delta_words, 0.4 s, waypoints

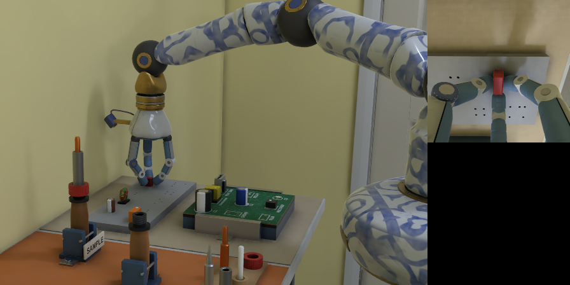R -126 422 1391, 0 100 0, 73 0 68, 13, tips 0 -16 147, 12 7 147, -12 7 147. Base. Camera 455, 1 24 97, 100 -2 0

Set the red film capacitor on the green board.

R right 4 up 14 near 4 ccw 1 tipright 1 close 13t500505498i492495497m506496498 B500500500
